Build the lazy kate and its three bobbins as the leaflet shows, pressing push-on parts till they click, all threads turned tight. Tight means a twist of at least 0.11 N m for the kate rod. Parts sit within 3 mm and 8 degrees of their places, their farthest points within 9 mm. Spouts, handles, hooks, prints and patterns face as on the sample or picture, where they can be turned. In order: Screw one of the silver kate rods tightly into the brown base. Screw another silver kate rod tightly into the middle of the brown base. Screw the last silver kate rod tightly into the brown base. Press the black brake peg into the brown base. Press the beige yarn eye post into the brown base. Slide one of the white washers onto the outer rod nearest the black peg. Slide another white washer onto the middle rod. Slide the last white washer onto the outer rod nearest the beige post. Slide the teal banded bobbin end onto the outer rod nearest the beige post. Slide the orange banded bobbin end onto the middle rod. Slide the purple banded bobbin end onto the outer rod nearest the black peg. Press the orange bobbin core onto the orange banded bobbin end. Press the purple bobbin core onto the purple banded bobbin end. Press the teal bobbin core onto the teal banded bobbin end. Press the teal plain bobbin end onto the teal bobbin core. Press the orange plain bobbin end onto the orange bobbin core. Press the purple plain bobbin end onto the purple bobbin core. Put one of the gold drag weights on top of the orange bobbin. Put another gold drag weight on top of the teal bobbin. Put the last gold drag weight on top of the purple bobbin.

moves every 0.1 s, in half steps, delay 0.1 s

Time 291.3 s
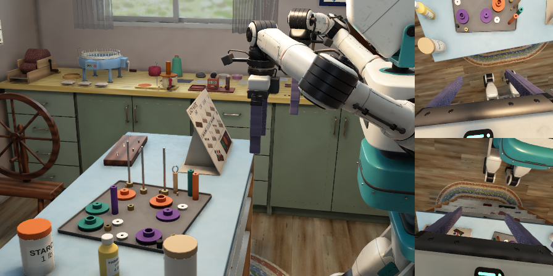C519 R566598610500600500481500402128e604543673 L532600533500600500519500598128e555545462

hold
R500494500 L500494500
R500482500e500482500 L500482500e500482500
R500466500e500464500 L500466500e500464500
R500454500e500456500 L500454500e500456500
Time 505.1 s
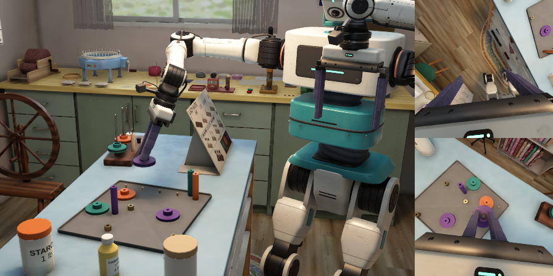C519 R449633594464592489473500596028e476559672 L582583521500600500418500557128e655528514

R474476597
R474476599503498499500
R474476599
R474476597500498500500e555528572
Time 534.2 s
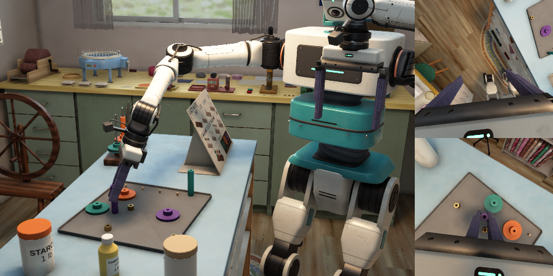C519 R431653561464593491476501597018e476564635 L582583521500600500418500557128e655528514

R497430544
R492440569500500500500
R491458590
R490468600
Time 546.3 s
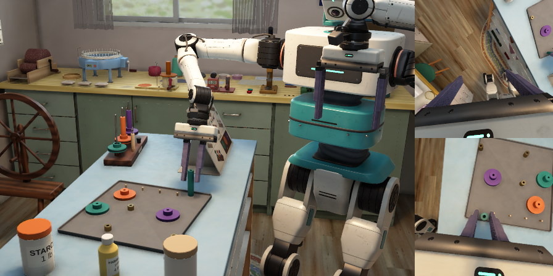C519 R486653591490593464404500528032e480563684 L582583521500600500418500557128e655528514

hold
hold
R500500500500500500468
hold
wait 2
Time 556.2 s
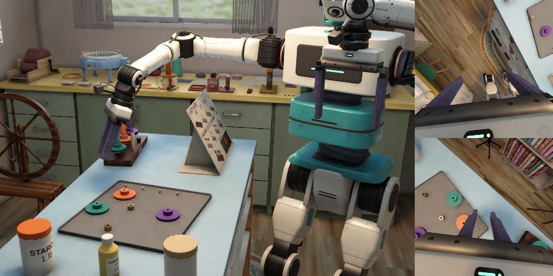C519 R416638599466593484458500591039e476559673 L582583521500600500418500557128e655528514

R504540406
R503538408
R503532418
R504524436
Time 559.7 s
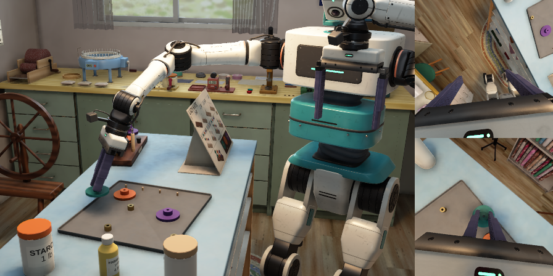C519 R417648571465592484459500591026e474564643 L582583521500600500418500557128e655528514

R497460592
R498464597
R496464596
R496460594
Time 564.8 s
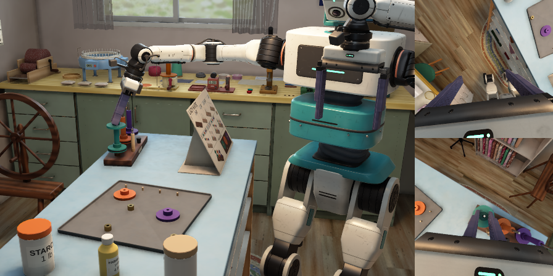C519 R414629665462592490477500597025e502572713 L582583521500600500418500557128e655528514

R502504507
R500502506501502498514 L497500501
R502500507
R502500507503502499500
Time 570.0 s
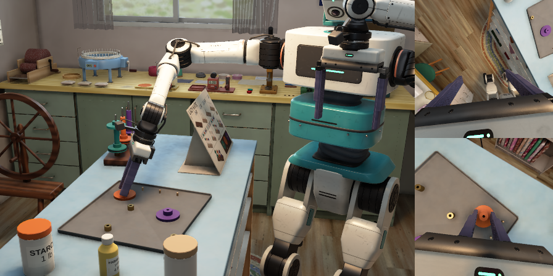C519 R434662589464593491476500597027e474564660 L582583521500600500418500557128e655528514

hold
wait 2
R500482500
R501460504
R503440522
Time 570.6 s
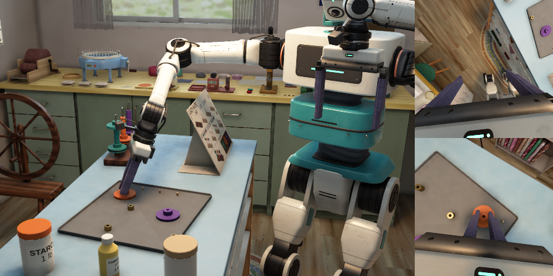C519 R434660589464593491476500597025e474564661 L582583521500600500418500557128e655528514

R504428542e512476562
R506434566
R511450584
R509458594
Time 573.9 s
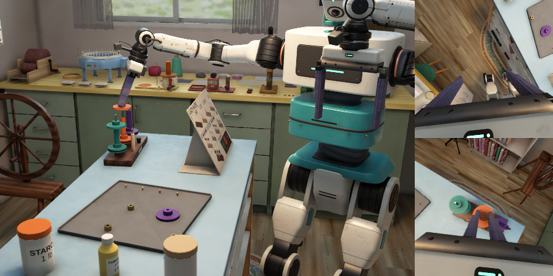C519 R415618690464593491476500597025e509573717 L582583521500600500418500557128e655528514

R501540504e506512502
R501534504
R501526504
R501520504
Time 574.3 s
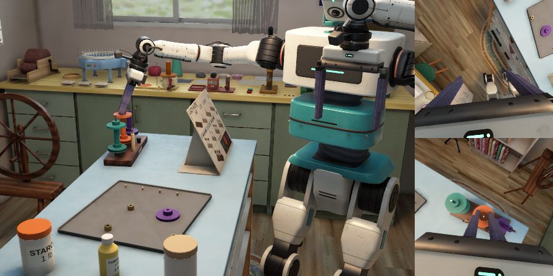C519 R415626690464593491476500597025e511575718 L582583521500600500418500557128e655528514

R501520503
R503526503501500496500
R506534502500500494500
R506538502
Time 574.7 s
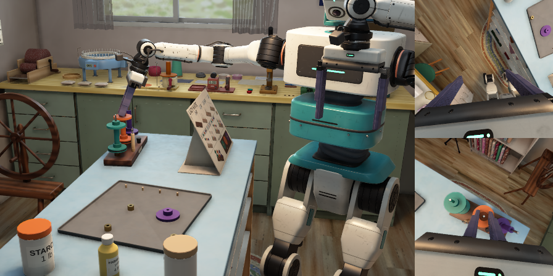C519 R415628689463592490476500597025e511575718 L582583521500600500418500557128e655528514

R506540502500500494500
R508542503
R508546503 L493500502
hold
hold
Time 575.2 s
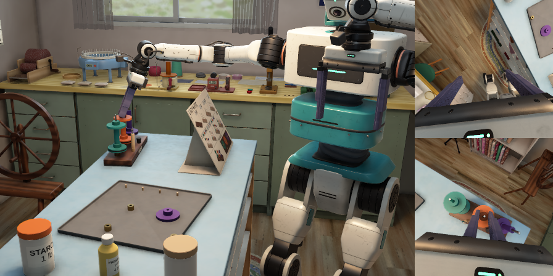C519 R416629689462592491476500597025e511575718 L583583521500600500418499557128e655528514

R508546503499514491500e497508497
R508544503499528491500e497506497
R505534504498528493500e495504496
R504524506498520493500
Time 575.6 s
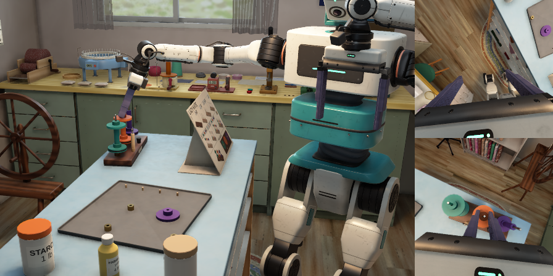C519 R415629690461592496488500599025e511575718 L583583521500600500418500557128e655528514

R502514505499512496500
R500508506499508496500
R500504506
R500500506501502498515 L497498501
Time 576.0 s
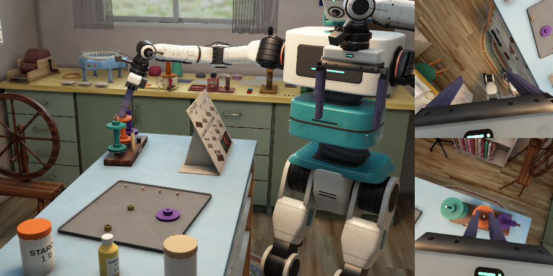C519 R415629690462593498496501600025e511575718 L582583521500600500418500557128e655528514

L497500501
hold
hold
hold
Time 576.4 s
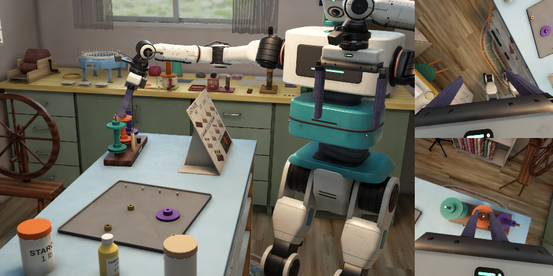C519 R415629691463593498496500600040e511575718 L582583521500600500418500557128e655528514

R499500497 L502500501
hold
R501500498
hold
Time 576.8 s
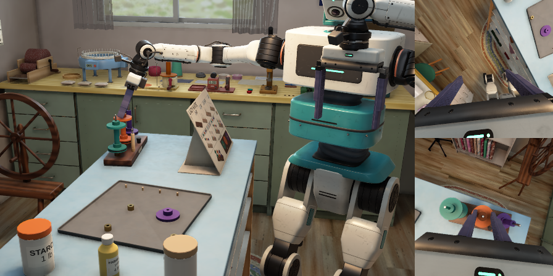C519 R415629690463593499497500600040e510575718 L582583522500600500418500557128e655528514

hold
R500482500
R501460498
R507442481500496500500
R517436459500494500500e489496494
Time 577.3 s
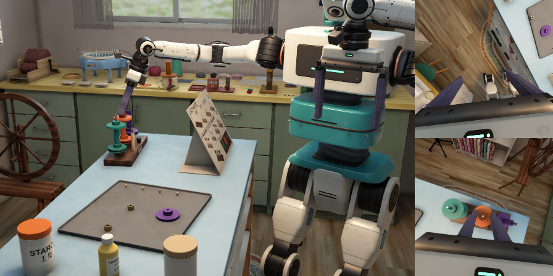C519 R415624690463593498497500600040e510574718 L582583522500600500418500557128e655528514

R528460432500492500500e491500495
R536492411502488501500e491498495
R538512403501486498500e491498495
R538520403499486497500e486498491
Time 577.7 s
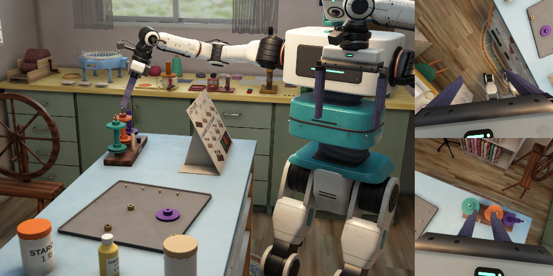C519 R421616676462593497490500599040e508573717 L582583522500600500418500557128e655528514

R538528403500486500500
R538530403500486500500
R540532406498486499500
R540534406498486499500
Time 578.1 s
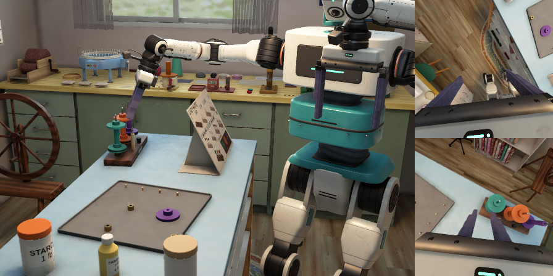C519 R430621655463593493480499598040e504571714 L582583522500600500418500557128e655528514

R540534406498486499500e466490471
R538532405498488499500e458488462
R538530405498488499500
R540530404500486500500
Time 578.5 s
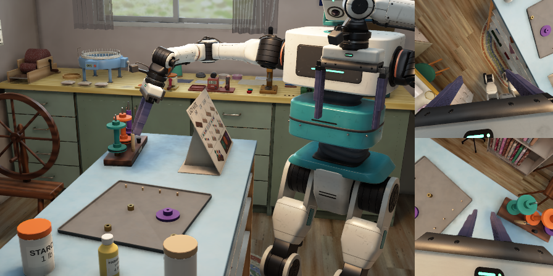C519 R439628633464593489470500595040e497568708 L582583522500600500418500557128e655528514

R538528403500486500500
R540528406498486499500
R540528406498486499500
R540528404498486499500e458478420
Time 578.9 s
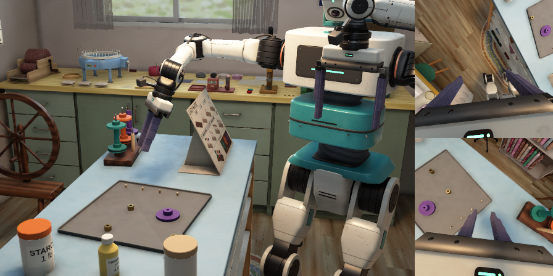C519 R447635612465593486460499592040e486563695 L582583522500600500418500557128e655528514

R538528403500486500500e461476412
R538528405500486500500e466480410
R538526405498486499500
R540528404498486499500
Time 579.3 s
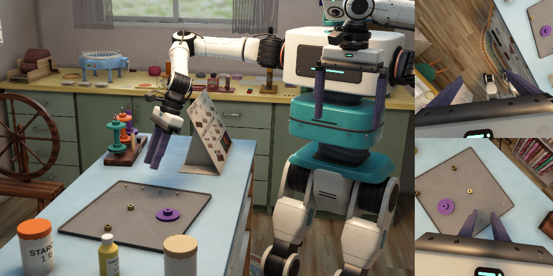C519 R456642590467593482451499587040e477558675 L582583522500600500418500557128e655528514

R540528404498486499500 L500500500
R539526408500488500500
R535524419500488500500
R528520432498490499500e504502434
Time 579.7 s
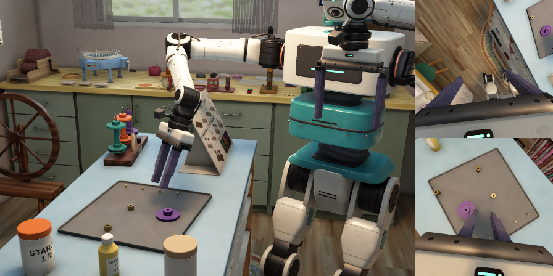C519 R465648569469593479442499582040e474559652 L582583522500600500418500557128e655528514

R519514452498494499500 Le500498500
R513506469498496499500e503504473
R508504484
R503506492500498500500
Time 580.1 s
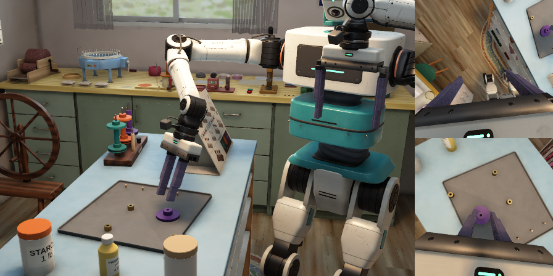C519 R470651557471593477438500578040e474559641 L582582521500600500418500557128e655528514

hold
hold
hold
R500500500
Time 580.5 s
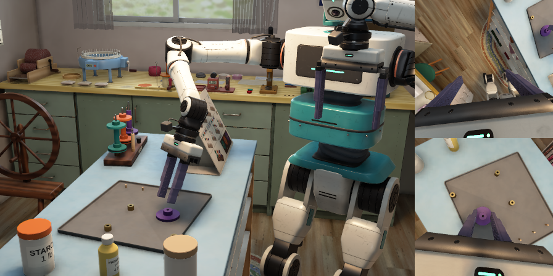C519 R471652556471593477437500578040e475560640 L582583522500600500418500557128e655528514

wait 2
R500512500
R500526500
R500534500
R500534500
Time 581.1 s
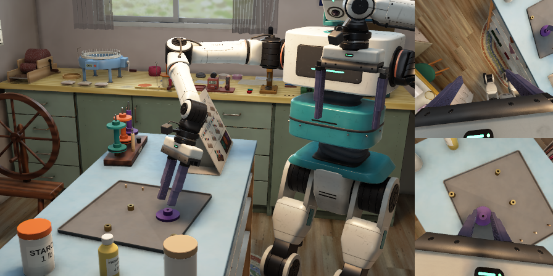C519 R471654556471593477437500578040e475561639 L582583522500600500418500557128e655528514

R500528500
R500518500
R500512500
R500508500
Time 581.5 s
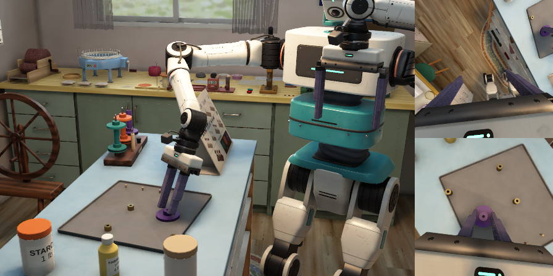C519 R471661556471593477437500578040e475564638 L582583522500600500418500557128e655528514

hold
hold
R500500500500500500460
hold
hold
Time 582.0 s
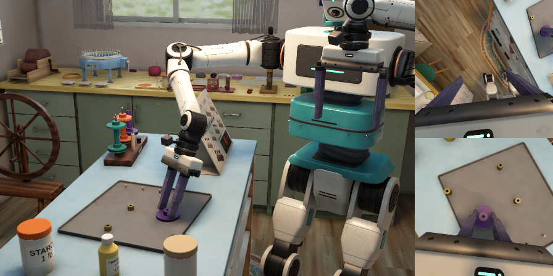C519 R471662556471593477437500578040e475565637 L582583522500600500418500557128e655528514

hold
hold
hold
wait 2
R502482501
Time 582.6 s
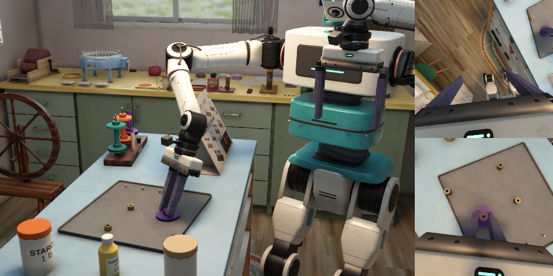C519 R471662556471593477437500578026e475565637 L582583522500600500418500557128e655528514

R500462506
R496440524500502500500e494466534 Le500500500
R492432546
R488442570500504500500
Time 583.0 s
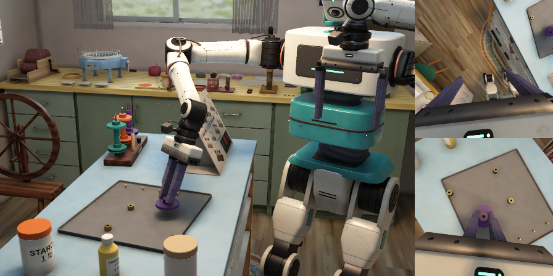C519 R470652560471593476438500578026e474561641 L582583521500600500418500557128e655528514

R484458588500508500500
R482468598502508501500
R482470600502508501500
R480470599502508501500
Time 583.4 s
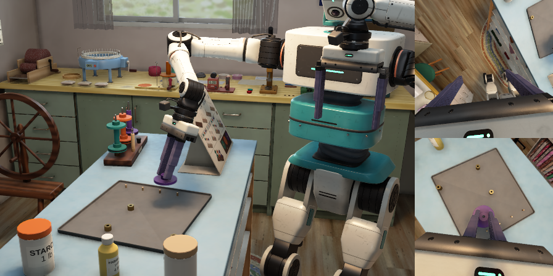C519 R467642580469593478442500581026e474557662 L582583522500600500418500557128e655528514

R478470598501508498500
R476470598501508498500
R476472600502508501500
R476472600502508501500
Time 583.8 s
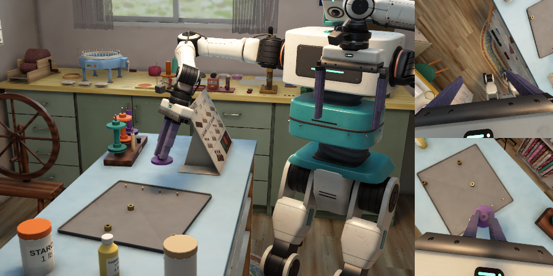C519 R462635602469593479447501585026e481561687 L582583522500600500418500557128e655528514

R474474599502508501500
R470476598502508501500e567540575
R470478598500508500500e570542565
R470480598500508500500
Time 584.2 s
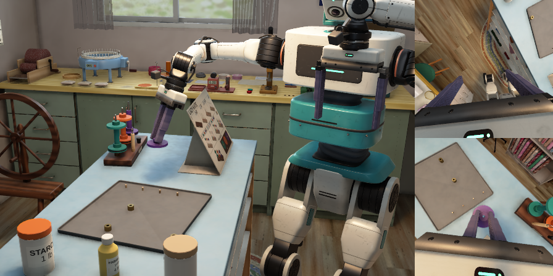C519 R456629624467593481452501587026e496568707 L582583522500600500418500557128e655528514

R467482599503508499500
R465480598503510499500
R464482597502510501500e551520529
R464482597502508501500e547522523
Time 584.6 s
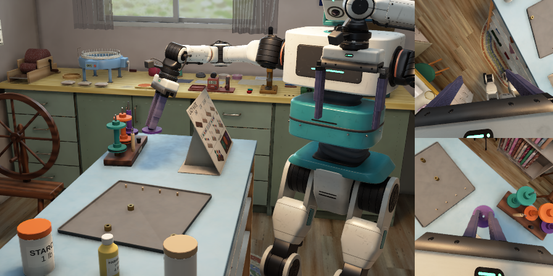C519 R448625646467593484458501591026e510574718 L582583522500600500418500557128e655528514

R462480597500508500500e540516518
R460478596500508500500e528506512
R460476594502508501500e520502509
R459474592502508501500e511498506
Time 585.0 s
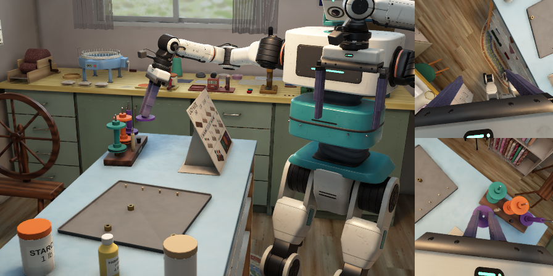C519 R440620668466593485463501593026e519577722 L582583522500600500418500557128e655528514

R457474593502508501500e505494504
R457476593502508501500e496496499
R455482592502508501500e491494497
R452490593502510501500e487492495
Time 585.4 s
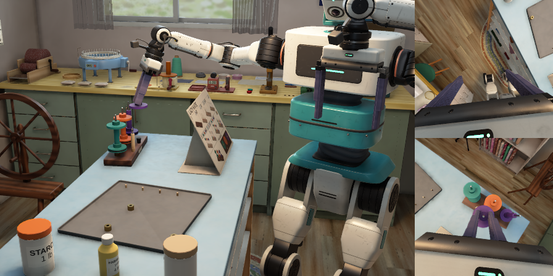C519 R430615689465593487468501595026e520577723 L582583522500600500418500557128e655528514

R451494591502510501500e481488493
R458496578501508503500e477490492
R465500564501506503500
R473500546
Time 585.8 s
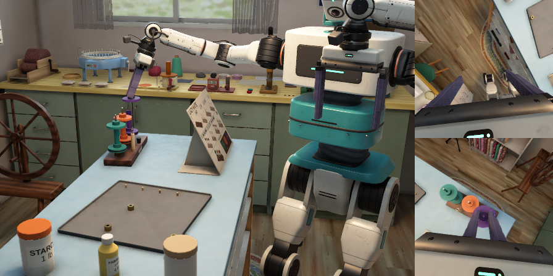C519 R420614707465593489474501597026e516575721 L582583522500600500418500557128e655528514

R484500528502502501500
R490500516
R493498508
R496500505
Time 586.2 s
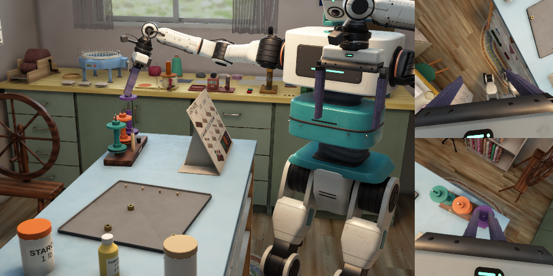C519 R417614713464593490475500597026e513573720 L582583522500600500418500557128e655528514

R499500502
R500500500500502500500
hold
hold
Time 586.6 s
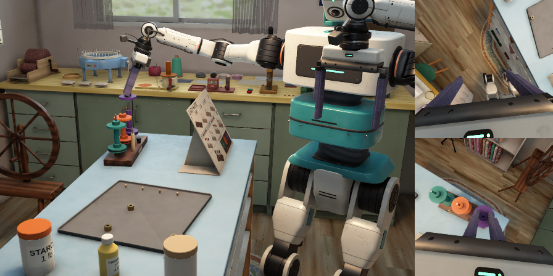C519 R417614714464593491476500597026e513573720 L582583522500600500418500557128e655528514

R502512501
R502522501
R500526500
R500528500
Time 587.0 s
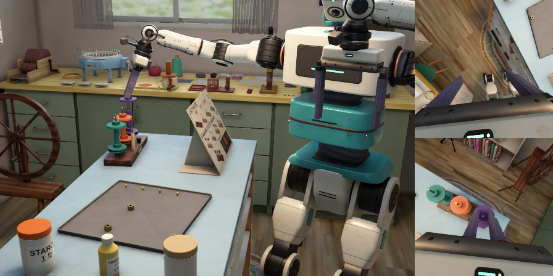C519 R417617714464593491476500597026e514573720 L582583522500600500418500557128e655528514

R501536503
R501540504e504518499
R499532504
R499524502
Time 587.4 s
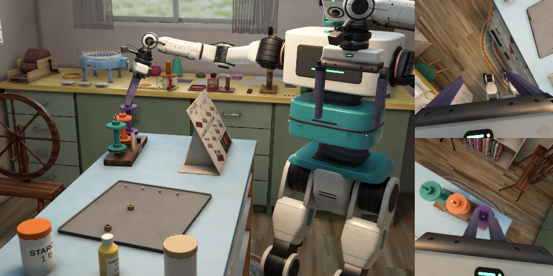C519 R417625714464593491476501597026e515576720 L582583521500600500418500557128e655528514

R499520502
R501522503
R504528501499500497500
R504534501499500496500
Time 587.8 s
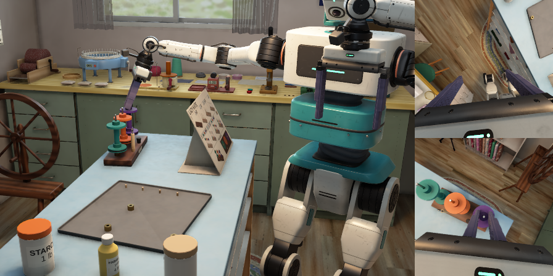C519 R417627714463592490476500597026e516577720 L582583521500600500418500557128e655528514

R506540502500500494500
R508540501
R508544501498500493500
R508548501
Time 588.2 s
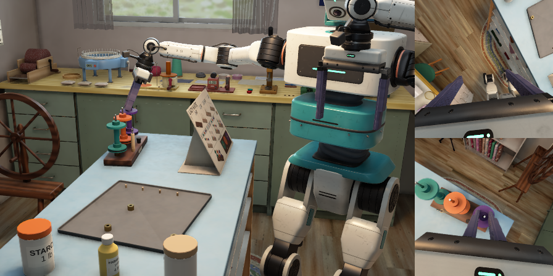C519 R417629714462592491476500597026e516577721 L583583521500600500418499557128e655528514

hold
hold
R508548501497514490500
R506546500497528490500e501510498
R506536502497526490500
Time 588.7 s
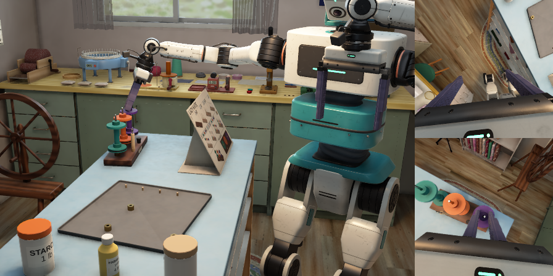C519 R417629714461592493483500598026e516577721 L583583521500600500418499557128e655528514

R503524503498520493500
R502516505498514493500
R502508505499508496500 L496498501
R502504507 L496498501
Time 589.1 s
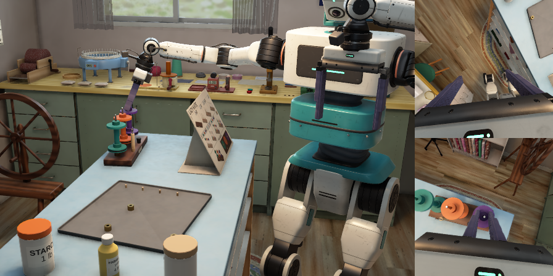C519 R417629714462592498495500600026e517577721 L582583521500600500418500557128e655528514

R502500507501502496514
R501500504
hold
hold
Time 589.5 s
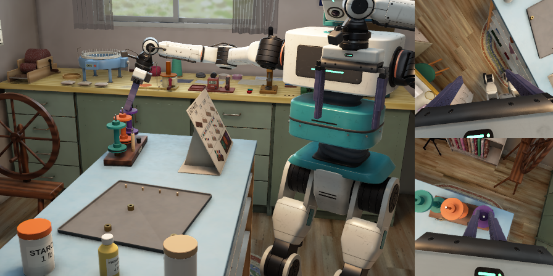C519 R417629715463593498497500600034e516577721 L582583521500600500418500557128e655528514

R500500500500500500500
hold
R501500498 L502502501
hold
hold
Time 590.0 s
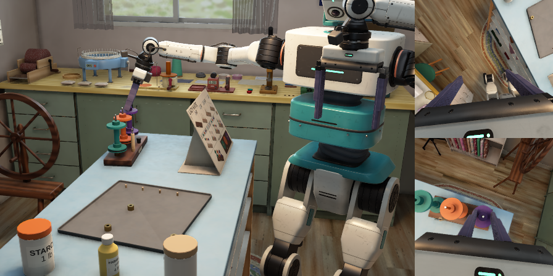C519 R417628715463593498497500600040e516576721 L582583522500600500418500557128e655528514

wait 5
R500484500
R502462494500498500500
R502442475500496500500e491492497
R504436453500494500500
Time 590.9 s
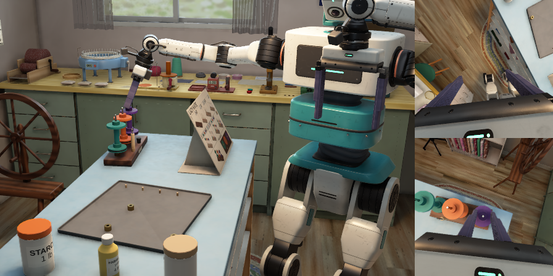C519 R417624714463593498496500600040e516575721 L582583522500600500418500557128e655528514

R503454425500492500500
R507480403500490500500
R508494394500488500500e481500489
R508500393500486500500
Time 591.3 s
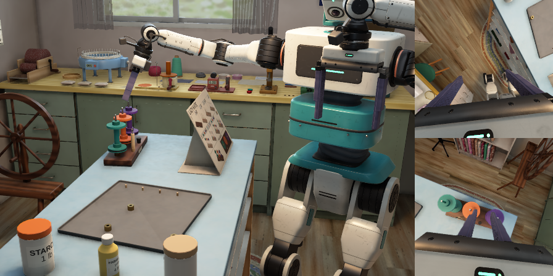C519 R418614699463593496490500600040e513573720 L582583522500600500418500557128e655528514

R510500393500486500500
R510502393498488499500
R508504393498488499500e466492477
R508508394498486499500e464494475
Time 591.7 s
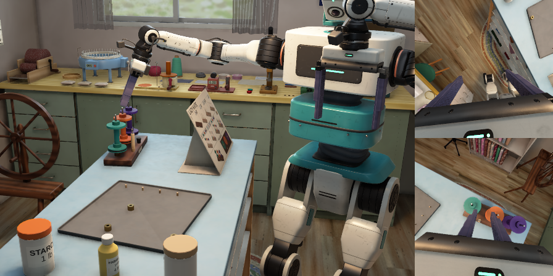C519 R420614675463593493481500598040e508571717 L582583522500600500418500557128e655528514

R508514394498488499500
R509520395500488500500
R509524397500486500500
R508528399498488499500
